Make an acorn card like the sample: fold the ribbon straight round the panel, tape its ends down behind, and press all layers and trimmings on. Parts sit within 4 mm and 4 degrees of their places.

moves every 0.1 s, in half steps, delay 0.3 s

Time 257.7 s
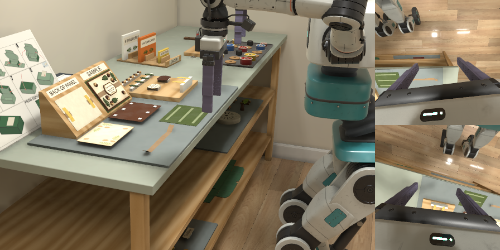C521 R550606733500600500479500402128e603550785 L518613571500600500479500402128e586546538

hold
B501500503
B502500511
B504500521
L501500498 B507500532
R498500499 B509500542
B511501551
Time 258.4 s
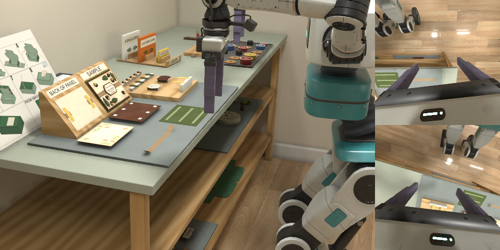C521 R549606732500600500481500402128e601550785 L519613570500600500481500402128e587546537

R499500497 L501502498 B512501558
B513501565
B514501571
B516501575
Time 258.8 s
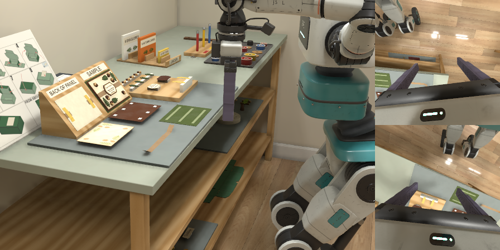C521 R535606719500600500495500400128e582550781 L529613555500600500495500400128e599546533

L501500498 B516501577
B516501578
B516501577
B516501576
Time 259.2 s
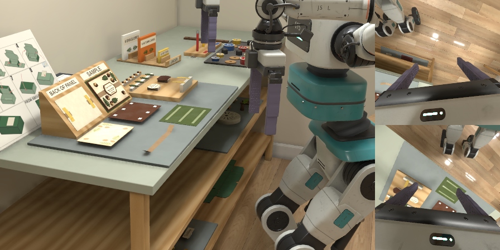C521 R518606697500600500517500401128e551550767 L548613535500600500517500401128e620547529

B515501573
B514501568
B513501561
B511501554
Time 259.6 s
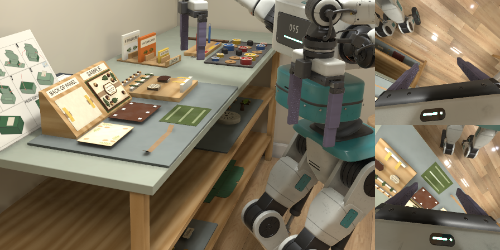C521 R505606669500600500540500408128e521550746 L573613519500600500540500408128e645547531

L499500502 B509500546
B507500536
L497498501 B506500526
R499500502 B504500516
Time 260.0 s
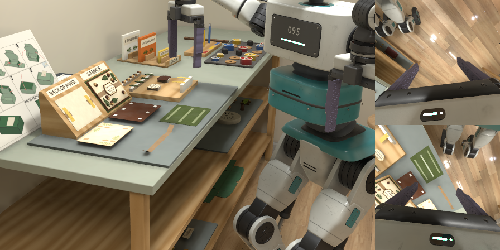C521 R500606647500600500556500417128e501550723 L594613511500600500556500417128e663547536

R499500502 L497500501
L499500502
R501500503
hold
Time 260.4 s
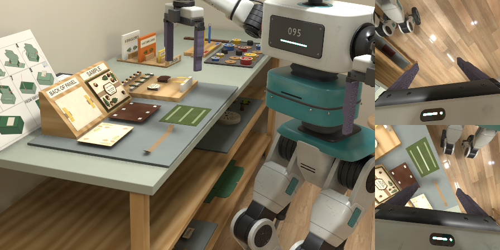C521 R499606638500600500561500421128e493550712 L602613509500600500561500421128e671546539

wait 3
L498500499
L495500497498500504500
L489502495496500507500
L484502492496500509500e505500503
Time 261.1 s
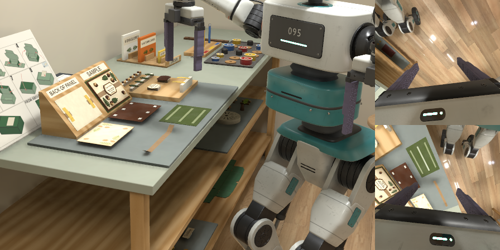C521 R499606639500600500561500421128e493550713 L602613510500600500561500421128e671546540

L478502491493500510500e505496504
L471500490491500514500e508500506
L468500489491500518500e513504506
L463498484489500522500e515506505
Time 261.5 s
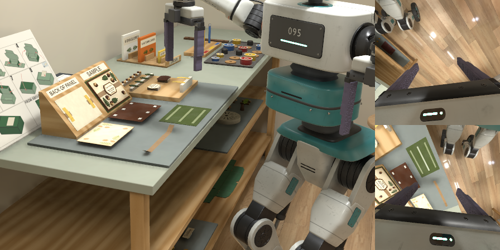C521 R499606638500600500561500421128e493550713 L600613508496600498561501421128e671547540

L456494485488500525500e515508505
L451490487487502527500e517508506
L444484486485502531500e517510506
L439478488486502533500e517510506
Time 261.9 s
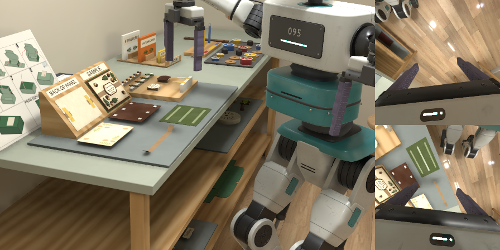C521 R499606639500600500561500421128e493550713 L594613506485599492561503421128e673547541

L437472492485504535500e519512507
L434464494485506540500e521512508
L431456500484506541500e521514508
L431444504483508545500e521516508
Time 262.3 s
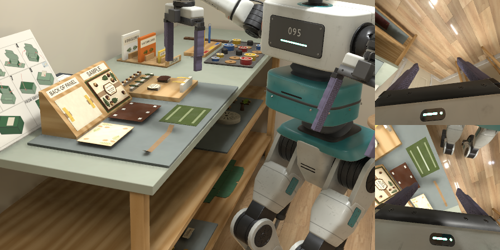C521 R499606639500600500561500421128e493550713 L580610503462590481559508420128e677549542

L435434506482508547500e522520509
L438422508481510549500e521520508
L445412509477512551500e521522508
L455400509475512552500
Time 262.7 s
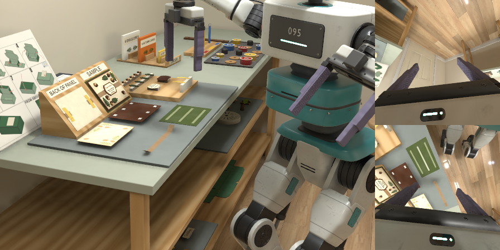C521 R499606639500600500561500421128e493550713 L566600503435571474551515415128e681551544

L467392508469514554500
L481386506461514552500
L495390511454516549500
L507402517449518542500e513528502
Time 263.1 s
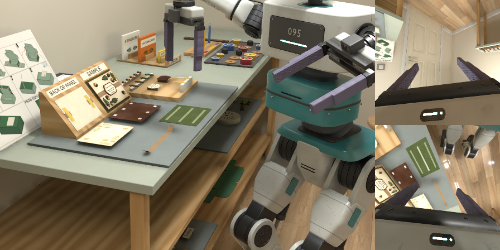C521 R499606639500600500561500421128e493551713 L554581505412537471537517409128e685556545

L516422521448518535500e510534498
L517444533447520527500e505540494
L513462546445520522500e501546489
L507478559442524518500e494544484
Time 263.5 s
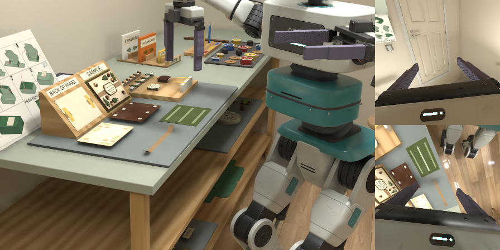C521 R499606639500600500561500421128e493550713 L552558507403495478522496403128e689562546

L501494576438528517500e485548475
L496510589437530516500e476546471
L490520598435534515500e467536466
L487534600437534511500e460530463
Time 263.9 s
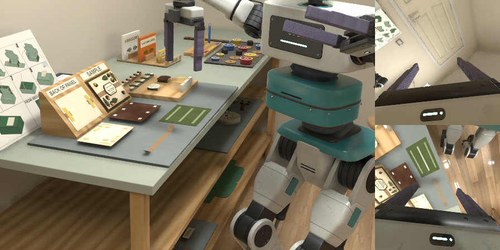C521 R499606639500600500561500421128e493551713 L555548517404473502510459410128e689571544

L487542600437534510500e455524465
L488552599436536509500e450516465
Re501494503 L490566593435536506500e448504466
Re503498499 L494578581434536503500e448492470
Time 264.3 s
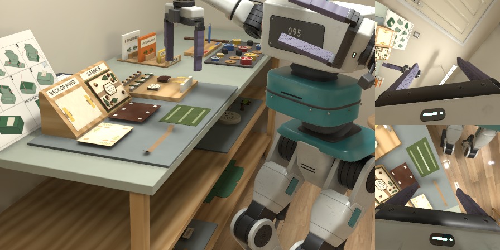C521 R499606639500600500561500421128e493551713 L553553538412472539498421439128e683580537

L501590576427538500500e442484472
L504600560426538497500e445476476
L508598535432534494500e451470481
L514592513436532491500e456464485
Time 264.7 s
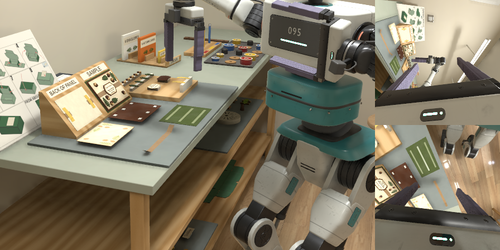C521 R499606639500600500561500421128e493550713 L551566557427493568492402482128e672581530

L518588495436530489500e456456490
L520582477438526485500e461454494
L525570459441522485500e468458498
L526560446443520484500e470454501
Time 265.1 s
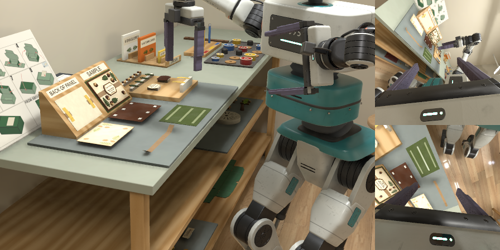C521 R499606639500600500561500421128e493550713 L553587566448536578491408537128e661575526

L528548438446518483500e471454504
L530534430451516483500e477454507
L531524426453512482500e482456509
L531512428457510483500e486458511
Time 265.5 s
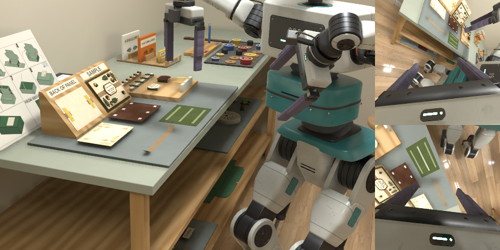C521 R499606638500600500561500421128e493550713 L558603558467573560492434575128e654565525

L529504432461508483500e488462512
L528496434466506483500e488466512
L527492440469504485500e492470512
L525488450473502487500e495474511
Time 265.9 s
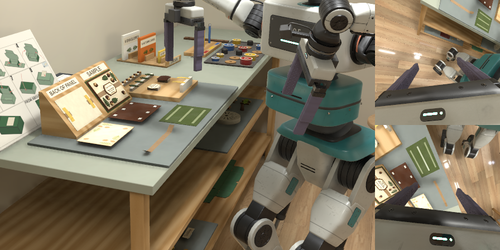C521 R499606638500600500561500421128e493550713 L564609544482591536494462592128e650556527

L521488457477500489500e496478509
L517488466482500491500e496482507
L514490476487500494500e499488506
L508494484493500496500e498492504
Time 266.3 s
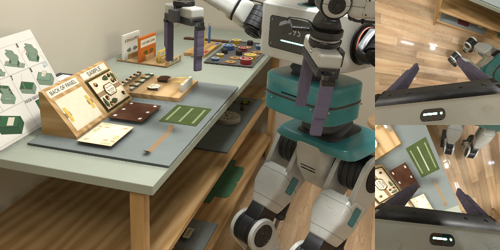C521 R499606639500600500561500421128e493550713 L571607529495599511495489599128e649549529

L504498493
L501500498498500499500
hold
hold
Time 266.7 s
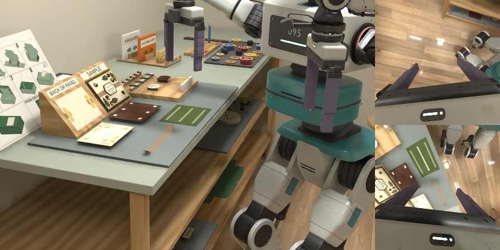C521 R499606639500600500561500421128e493550713 L574605523500600501495499600128e648547531

R488508497500516500491
R473518491500534500500
R452534484500560500500
R436546476500582500500
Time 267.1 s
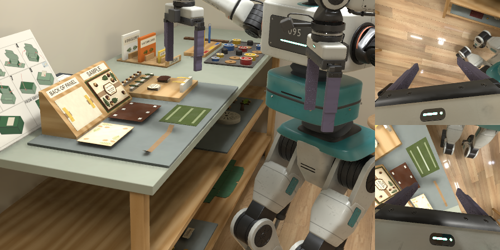C521 R499606639500600500561500421128e493550713 L574605523500600500495500600128e648546531

R426552473500594500500
R424552474499598502500e491510473
R422554473499600502500e493506470
R422554473499600502500
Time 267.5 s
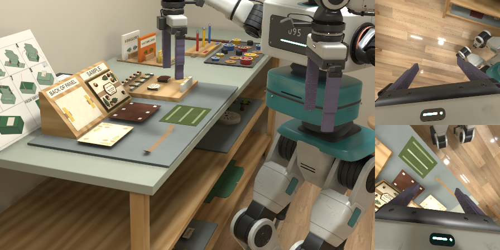C521 R490613635501600500522500403119e492552710 L574605523500600500495500600128e648546531

R423554471499600502500
R423554471499600502500
R422554473499600502500
R422552473499600502500e494520444
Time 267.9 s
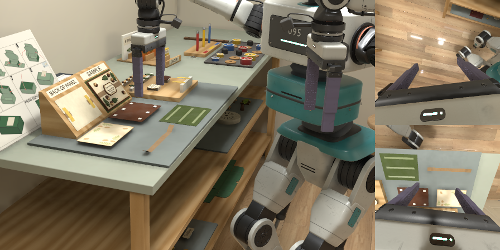C521 R473625629501600501449501414119e489554702 L574605523500600500495500600128e648546531

R423552471499600502500e497524438
R427552471498594504500e498530437
R443548479499574502500
R460540485499550502500
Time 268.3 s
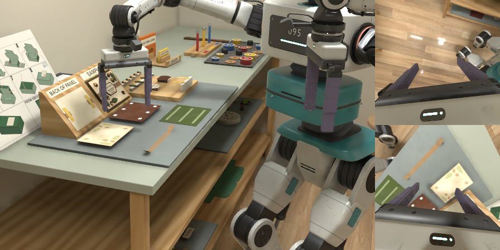C521 R456637624501600501404501473119e487559690 L574605523500600500495500600128e648546531

R479530492499526502500
R493520496
R498510499
hold
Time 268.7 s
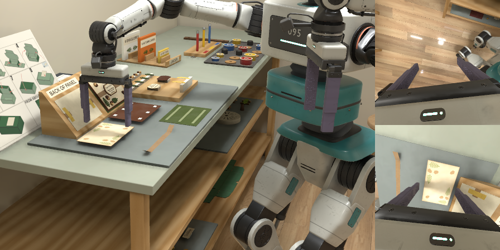C521 R443647619501600500404501529119e487567678 L574605523500600500495500600128e648547531

hold
hold
R503516504
R505532507500498500500
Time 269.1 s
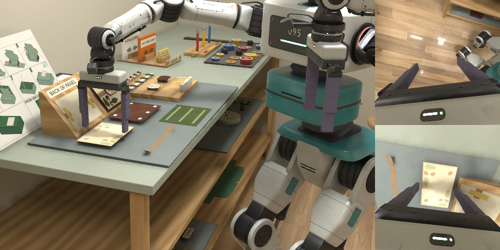C521 R443650619500600500405500532119e487568677 L574605523500600500495500600128e648547531

R504534506
R502524501
R500518500
R500514500
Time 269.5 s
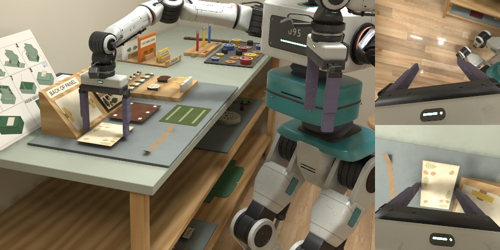C521 R443654620500600500405500532119e486569678 L574605523500600500495500600128e648547531

hold
R500508500500500500500
hold
hold
R500506500
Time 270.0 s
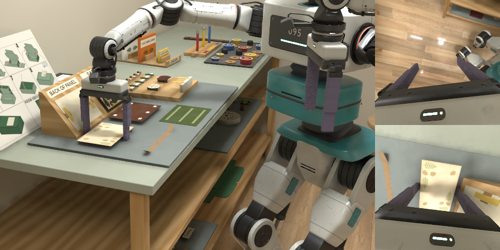C521 R443657620500600500405500532119e486571678 L574605523500600500495500600128e648546531

R500504500500500500487
hold
hold
hold
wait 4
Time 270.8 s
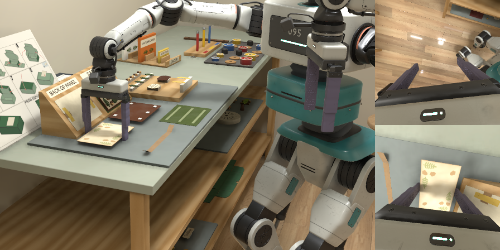C521 R443657620500600500405500532110e486571678 L574605523500600500495500600128e648547531

R502492501 L492496507508506506500
R505478498498498499500 L481494517516514512500
R524458487486490491500 L466490533528522525500
R550446475476480481500 L451486545535530537500
R574438463461472474500 L446482552540534546500
R590432453451466472500 L442482554541536549500
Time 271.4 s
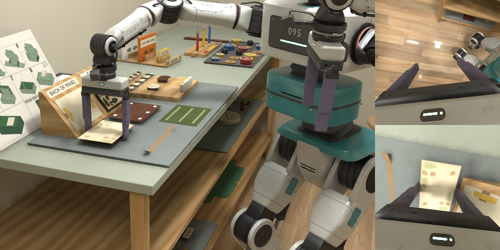C521 R444654619501600498405501530110e486570679 L571604526494599509502492600128e649548530

R597430452446466474500 L442482556539534552500e512542488
R598428450442466474500 L442482554535530555500e512540490
R598428450440468477500 L444482555533526560500e512546490
R597428452438470481500 L442482554532524562500
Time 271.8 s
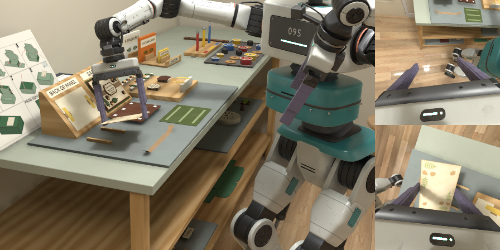C521 R461640610522593471403524504110e485568692 L559600537468585542535469589128e652557527

R597428452435474482500e502542546 L442480554531520564500
R597428452433476483500e504544538 L442482556528518565500
R597430452431480486500 L439482561527512569500
R597430452432484489500 L434484568526508566500
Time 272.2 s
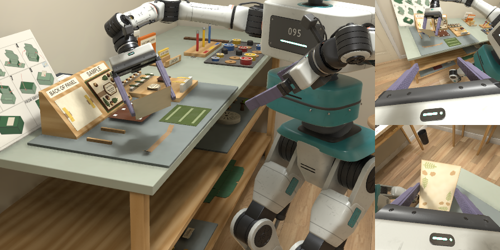C521 R482624600544568441410532469110e485575706 L546596549448551568565472571128e654566525

R595430451432488489500 L428486579518504549500
R586436455436492491500 L428492585512500530500e440530491
R565452467452498494500 L443496570506500516500e449512495
R541470480469500496500 L466498546502500505500
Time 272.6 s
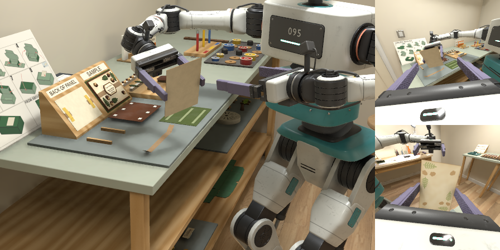C521 R501610591558533425418519445110e486585712 L534593561440513579578492562128e648578522

R520486490 L487500522
R506496496496500500500 L496500507
hold
hold
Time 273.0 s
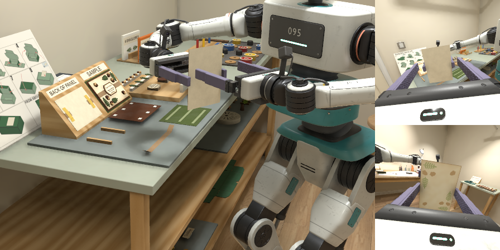C521 R516599583561501421421500439110e487598711 L522592576439500579579500561128e638582521

B500500499
B500500491
B500500477
R499500502 L498500504 B500500461
R496500503 B500500447
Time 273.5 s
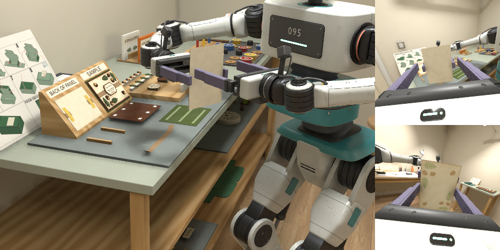C521 R516599583561500421421500439110e487598711 L521592576439500579579500561128e637582521

B500500438
R499500502 B500500433
B500500432
B500500436
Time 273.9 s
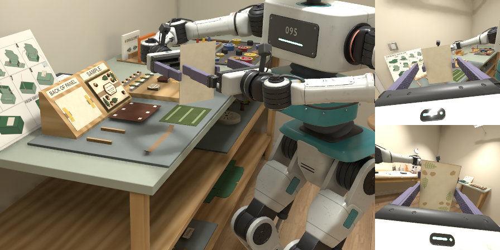C521 R509599593552500414414500448110e494598724 L513592587448500585585500552128e622582519

L500500500 B500500445
B500500457
B500500471
R501500498 L501500498 B500500487
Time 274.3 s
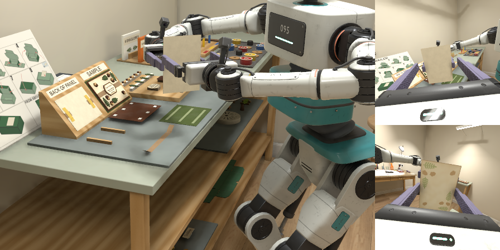C521 R499599615533500406406500467110e511598745 L502592607467500594594500533128e594582519

R502500496 L502500496
hold
hold
hold
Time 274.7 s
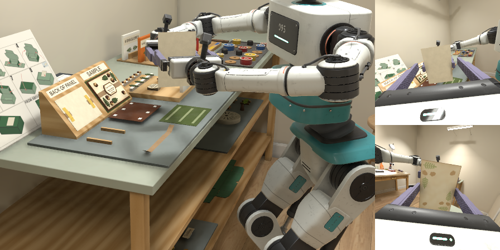C521 R496599626524500403403500476110e520598754 L498592618476500597597500524128e582582521

L491502531
L485502559
L486502556
L493500532
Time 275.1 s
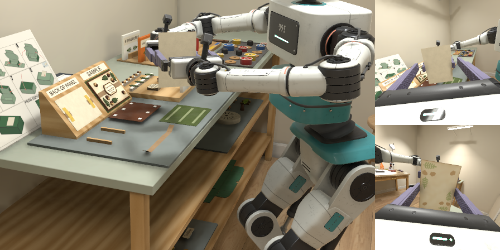C521 R496599625524500403403500476110e520598754 L498592617475500597597500525128e582582520

L497500516
L497500510500500500478
hold
hold
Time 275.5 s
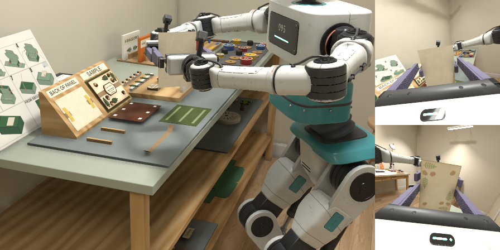C521 R496599625524500403403500476110e520598754 L495592627475500597597500525128e576583523

hold
hold
hold
hold
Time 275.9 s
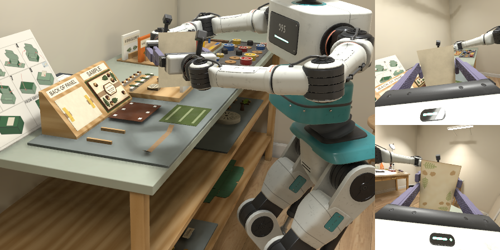C521 R496599625525500403403500475110e520598754 L495592629475500597597500525110e575583524

hold
R500500500500500500516
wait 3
R498500508
R495500520 L501500498
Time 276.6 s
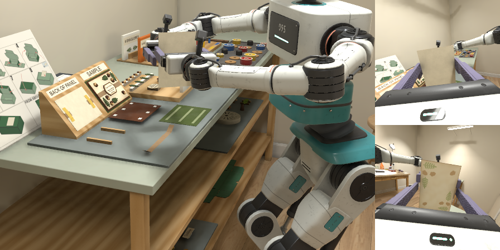C521 R496599625525500403403500475126e520598754 L495592629475500597597500525110e575583524

R490500539 L502500492
R484500561 L503500484
R485504562507500495460 L506508483493500501500
R496514540519500485460 L506520487481500502500
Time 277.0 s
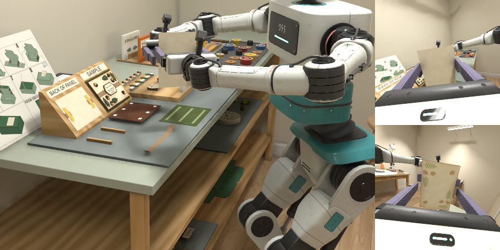C521 R495599628525500403403500475126e521598755 L495592628475500597597500525110e575583524

R505526527537504469460 L504522493481500502500
R511540532559510451500 L502512496
R511550541571520441460
R512554544575528441460 L500500500498500499500
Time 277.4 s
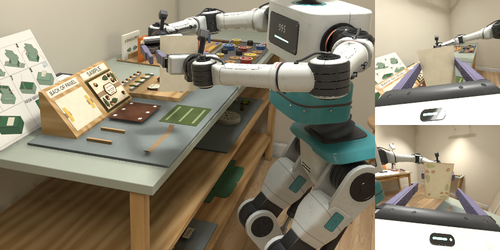C521 R493600638524505403403507476126e525595761 L496594625475506597597503525110e577581523

R512554544575536443460e504430502
R512552544575544447460
R512552544572552453460
R512554544572560457460
